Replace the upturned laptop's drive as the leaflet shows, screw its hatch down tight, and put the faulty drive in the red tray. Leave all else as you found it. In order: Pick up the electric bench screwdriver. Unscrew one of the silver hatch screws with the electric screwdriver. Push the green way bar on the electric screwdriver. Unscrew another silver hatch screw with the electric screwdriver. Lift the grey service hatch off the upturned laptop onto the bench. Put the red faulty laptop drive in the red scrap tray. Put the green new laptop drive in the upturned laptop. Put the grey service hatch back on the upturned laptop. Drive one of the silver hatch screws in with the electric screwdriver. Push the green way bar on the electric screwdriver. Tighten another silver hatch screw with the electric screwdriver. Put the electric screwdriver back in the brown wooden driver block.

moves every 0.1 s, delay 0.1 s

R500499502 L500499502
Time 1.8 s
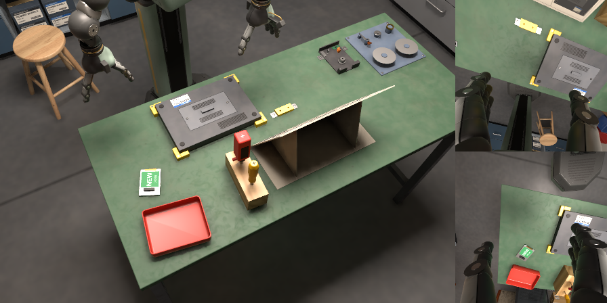C557 R406734458500600500574500567126t500425645i523574647m500574647r477574647e371656527 L526733508501600500426500433126t500576645i523426647m500426647r477426647e521662587

R502499506
R505499513e501494508
R510499524e498492514
R515498535
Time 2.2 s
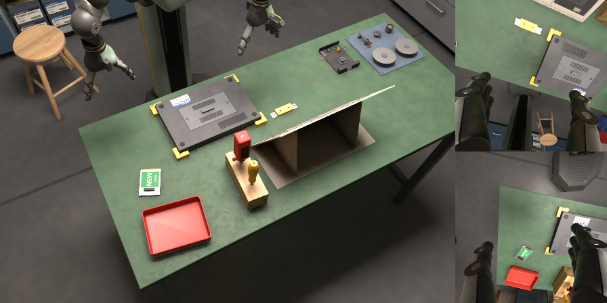C557 R408734462500600501575500567126t500425645i523574647m500574647r477574647e371655529 L526733508501600500426500433126t500576645i523426647m500426647r477426647e521662587

R519498543
R520499548
R520500548
R518500543
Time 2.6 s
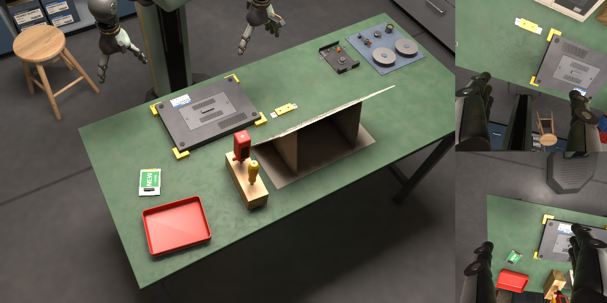C557 R417734482500600500574500567126t500425645i523574647m500574647r477574647e363655537 L526732509501600500426500433126t500576645i523426647m500426647r477426647e521662587

R515499533
R511499524
R506499514
R502499506
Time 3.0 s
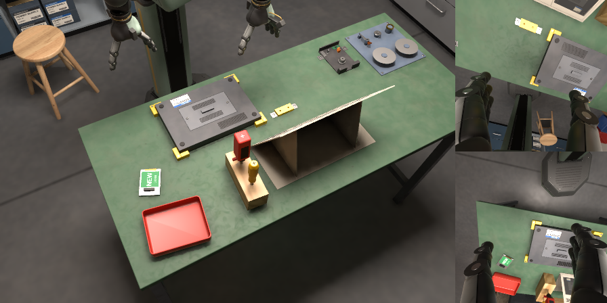C557 R422734492500600500574500567126t500425645i523574647m500574647r477574647e361656539 L526732509501600500426500433126t500576645i523426647m500426647r477426647e521662587

hold
R500499501500500500500
hold
hold
R499500501500500499500
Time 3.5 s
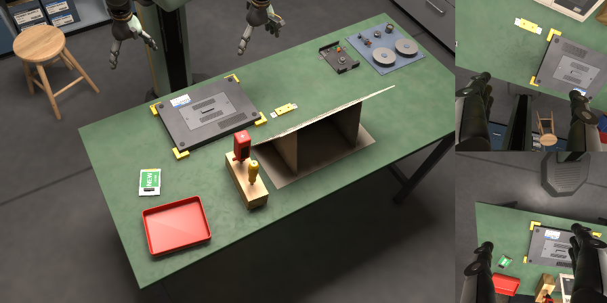C557 R422734493500600500574500567126t500425645i523574647m500574647r477574647e361656539 L526733508501600500426500433126t500576645i523426647m500426647r477426647e521662587

R499500500501500497500
R498501498501500495500
R498501496501500493500
R498503495502500492500
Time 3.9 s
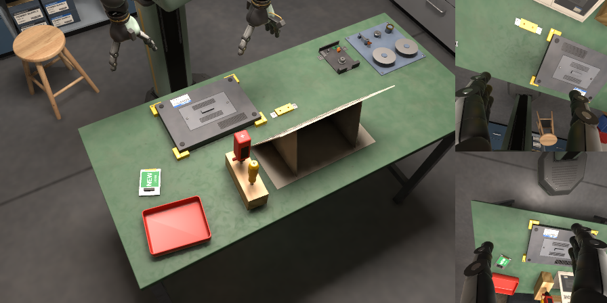C557 R422734492505600502574495567126t500425645i523574647m500574647r477574647e358658539 L526732508501600500426500433126t500576645i523426647m500426647r477426647e521662587

R498504494503499491500
R499505492503499489500
R500507491503498487500
R501510491503497485500
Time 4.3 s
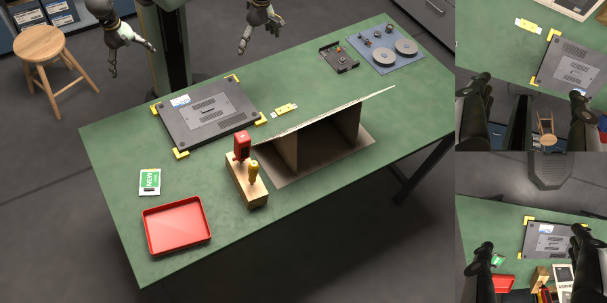C557 R421737488521598506572480567126t500425645i523574647m500574647r477574647e351667537 L526732508501600500426500433126t500576645i523426647m500426647r477426647e521662587

R504511490503496485500
R507513489503495484500e484537487
R512516489503495483500e486542484
R516518490502494483500e490544481
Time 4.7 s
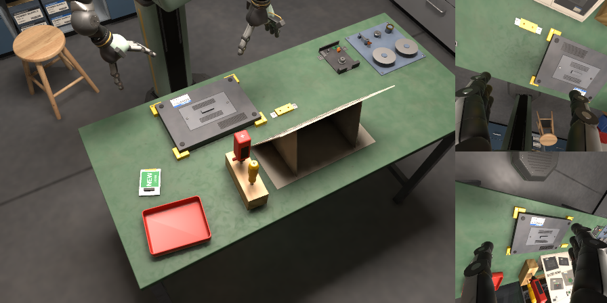C557 R425743482546588514558459570126t500425645i523574647m500574647r477574647e342686531 L526733509501600500426500433126t500576645i523426647m500426647r477426647e521662587

R521518490502492483500e496544477
R527518491502490483500e501544474
R533519493501489484500e508544471
R539518495500488485500e514541469
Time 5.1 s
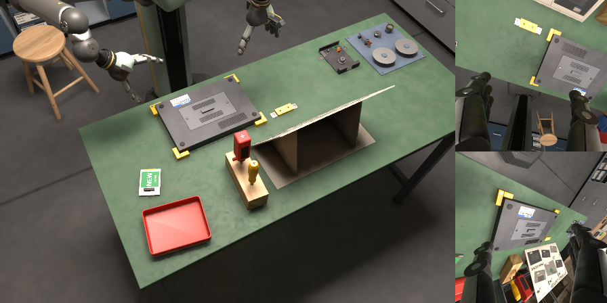C557 R434751478562575523539445574126t500425645i523574647m500574647r477574647e341700524 L526732508501600500426500433126t500576645i523426647m500426647r477426647e521662587

R544517497499487486500e519536467
R547515499498486487500e526528468
R550513502496485488500e531525468
R552511505495485489500e535520468 Le498503497
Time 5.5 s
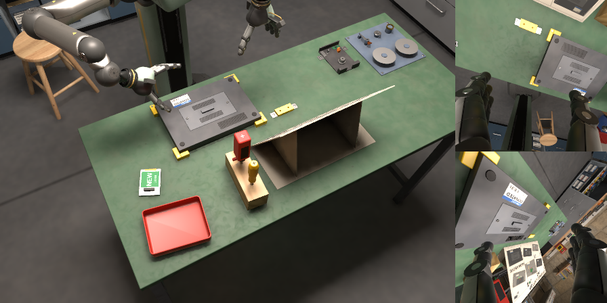C557 R457759477570561537507442581126t500425645i523574647m500574647r477574647e352718506 L526732508501600500426500433126t500576645i523426647m500426647r477426647e521662587

R552508506494485491500e538512470
R555505508492483492500e545504468
R552505509490484495500e545497471
R547503509489485496500e544492477
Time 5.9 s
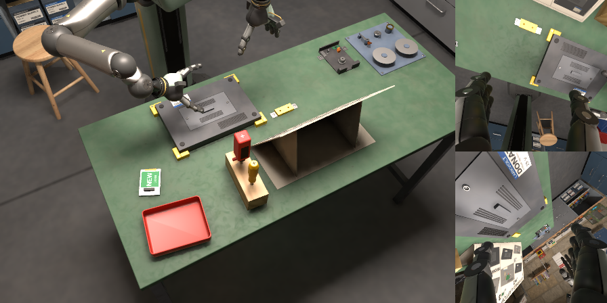C557 R476762479567557547484450585126t500425645i523574647m500574647r477574647e365721497 L526732508501600500426500433126t500576645i523426647m500426647r477426647e521662587

R542501509489486497500e542486481
R537500507488487498500e540481485
R533499505487488499500e537478488
R529498503486488500500e538475492
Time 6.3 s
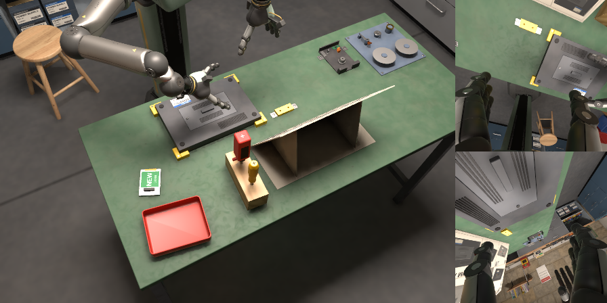C557 R494763482559563550463466586126t500425645i523574647m500574647r477574647e383715488 L526732508501600500426500433126t500576645i523426647m500426647r477426647e521662587

R526497500486489500500e535475495
R521496498486491501500e530475498
R517495497486492501500e526476500
R514494495487493501500e524476502
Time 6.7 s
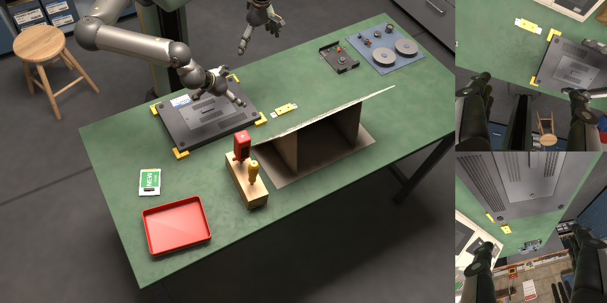C557 R505763481551574545450483585126t500425645i523574647m500574647r477574647e397705486 L526732508501600500426500433126t500576645i523426647m500426647r477426647e521662587

R511494494489494502500e522478503
R509493494490495502500e519480504
R506494495491496501500e515484504
R505494495493497501500e512487504
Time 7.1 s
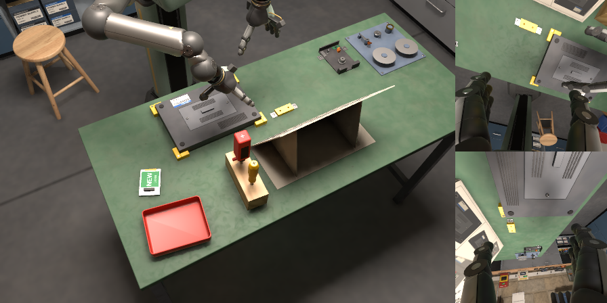C557 R509761478545581537442495581126t500425645i523574647m500574647r477574647e406695487 L526733508501600500426500433126t500576645i523426647m500426647r477426647e521662587

R503495496495498501500e510490503
R502497499
R501498501498499500500
hold
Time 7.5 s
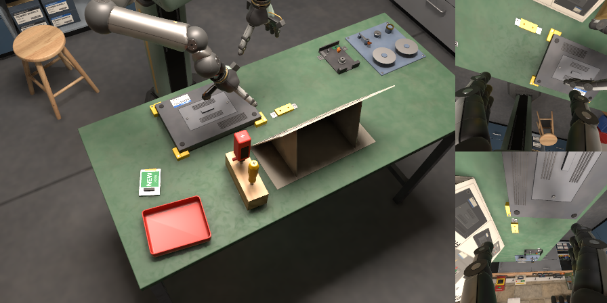C557 R510759475544584533440499580126t500425645i523574647m500574647r477574647e409690488 L526732508501600500426500433126t500576645i523426647m500426647r477426647e521662587

R500499502500500500500
hold
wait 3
R499498503
hold
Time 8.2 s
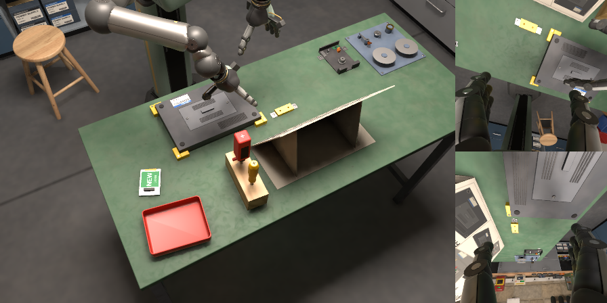C557 R510759476543584533440500580126t500425645i523574647m500574647r477574647e409690488 L526732508501600500426500433126t500576645i523426647m500426647r477426647e521662587

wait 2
Li500499500r500499500
Li500494497r500494497
Li500484492r500484492
Li500480488r500480488
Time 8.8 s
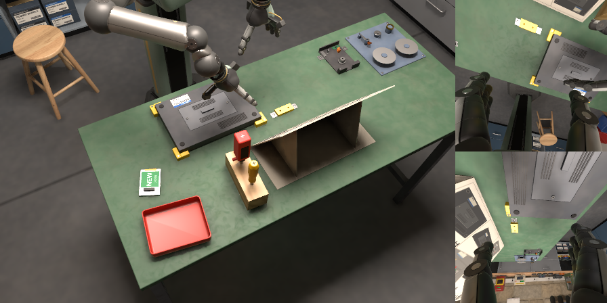C557 R510759476543584533440500580126t500425645i523574647m500574647r477574647e409690488 L526732508501600500426500433126t500576645i523423645m500426647r477423645e521662587

Li500482489r500482489
Li500487491r500487491
Li500492494r500492494
Li500494495r500494495
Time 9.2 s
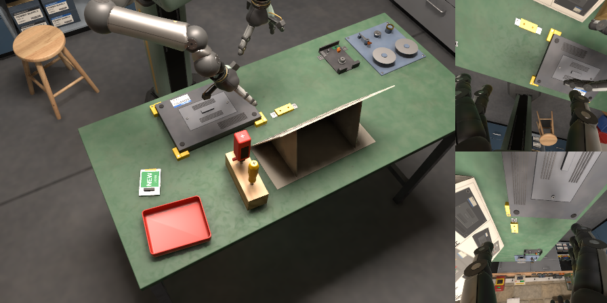C557 R510759476543584533440500580126t500425645i523574647m500574647r477574647e409690488 L526732508501600500426500433126t500576645i523402633m500426647r477402633e521662587

hold
R501498503t500502500i500498500m500498500r500498500 L501500503500499501500t500497500m500503500
R501494506t500506500i500494500m500494500r500494500 L505500506501494504500t500494500m500506500e505501502
R501489511t500509500i500491500m500491500r500491500 L511499511502488509500t500491500m500509500e514501504
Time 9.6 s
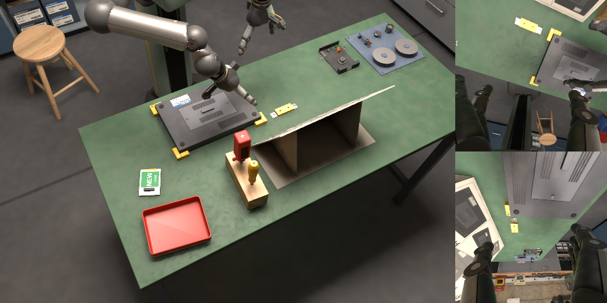C557 R510759476543584533440500580126t500426645i523572647m500572647r477572647e409690488 L526733509499600500427500432126t500574645i523398629m500428647r477398629e521662587

R502484517t500510500i500490500m500490500r500490500 L517499517503481515500t500490500m500510500e527506506
R503480521t500510500i500490500m500490500r500490500 L523500521504475520500t500490500m500510500e542509514
R503479522t500508500i500490500m500490500r500490500 L528500525503470524500t500492500m500510500e561514527
R502480520t500506499i500489499m500489499r500489499 L529499528501468525500t500493500m500511500e575521542
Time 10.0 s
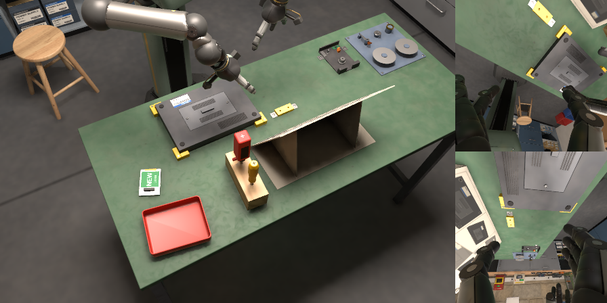C557 R511751484544584533440500580102t500438646i523558647m500558647r477558647e407687489 L535733517471596499459487410102t500562646i523398629m500442647r477398629e541664596

R502486515t500506499i500489499m500489499r500489499 L527500527498469524500t500494500m500511500e579533552
R501490510t500506500i500489500m500489500r500489500 L524500525495471522500t500494499m500511500e574544559
R499494506500500500500t500508499i500489500m500489500r500489500 L523500524493472521500t500493499m500504500
Rt500509499i500494500m500494500r500494500 L523499524491472520500t500492499m500504500
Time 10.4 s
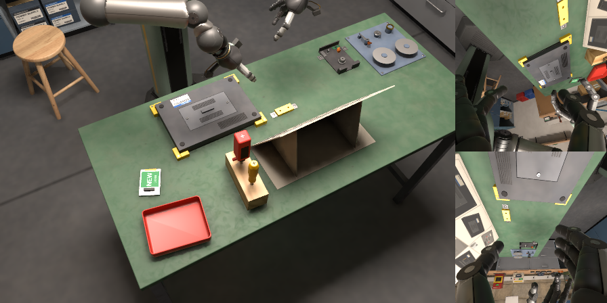C557 R512746488543584533440500580086t500444645i523547646m500547646r477547646e406686490 L545733525447582479502477403085t500556645i523397629m500453647r477397629e567676614

Rt500509500i500495500m500495500r500495500 L523499525489473519500t500492500m500503500
Rt500510500i500496500m500496500r500496500 L523500526486472518500t500501500m500504500
Rt500502500i500499500m500499500r500499500 L523501526485471517500t500494500i500503503m500516498r500503503
Rt500504500i500496500m500496500r500496500 L521500524484472515500t500500499i500499500m500501500r500499500
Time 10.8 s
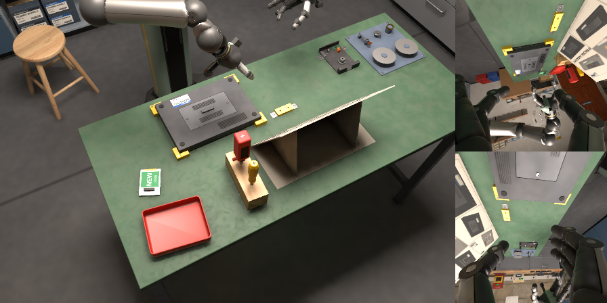C557 R512746488544584533440500580069t500453645i523541646m500541646r477541646e406686490 L555733535444560442549467419076t500550645i523397629m500456647r477397629e585702648

Rt500499500i500499500m500499500r500499500 L517500521484475513500t500496500m500497500
Rt500503500 L512500516487481510500t500495500i500500499m500502500r500500499
Rt500501500 L507500510491488506500t500487500i500503503m500518497r500503503
Rt500510500i500495500m500495500r500495500 L503500504496494503500t500498500i500499499m500497500r500499499
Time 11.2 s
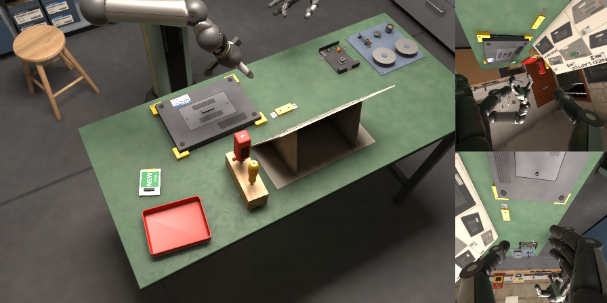C557 R512746489544584533440500580067t500455645i523539646m500539646r477539646e406686490 L563733542459537416577465447067t500546645i523399631m500461646r477399631e582717677

Rt500501500i500500501m500500501r500500501 Li500496497r500496497
Rt500503500i500501500m500501500r500501500 Li500497497r500497497
Ri500502500m500502500r500502500 L499500501
R499499501 Li500499499r500499499
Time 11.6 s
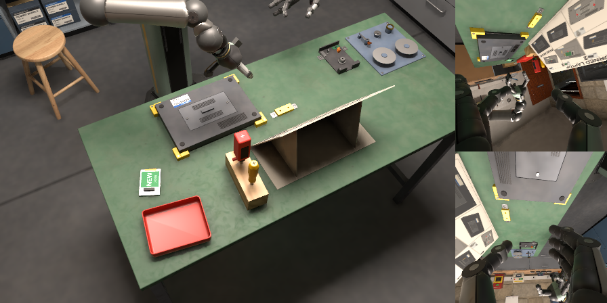C557 R512746488543584533440500580062t500458645i523539647m500538647r477538647e406686490 L563733543462534414579465450069t500544645i523398630m500457647r477398630e581719681

Li500497497r500497497
R499499500
L498499501i500497497r500497497
hold
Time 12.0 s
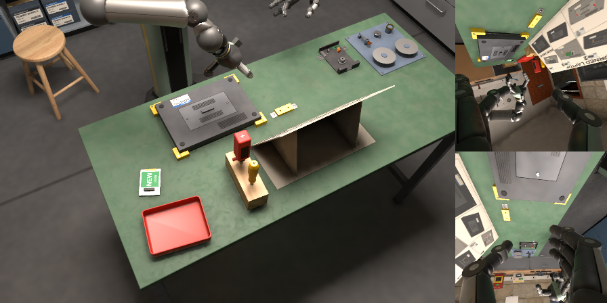C557 R512746488543584533440500580062t500459645i523539647m500539647r477539647e407686490 L563733543462534414579465450071t500545645i523399631m500456647r477399631e581719681

hold
hold
B503498496
B512493486
B524485472
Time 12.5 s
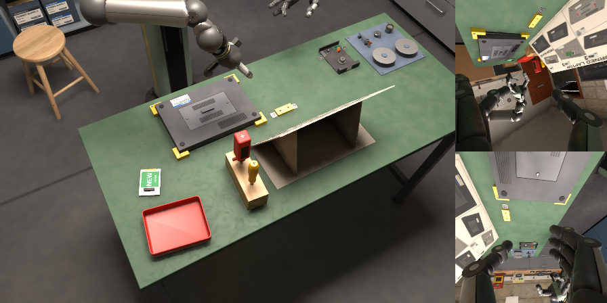C557 R511746487544584532441500580062t500459645i523539647m500539647r477539647e405686489 L563733542461534415579465450071t500545645i523399631m500456647r477399631e582719676

L499501494500500500500 B535477460
B543472451
B546470447
B544471449
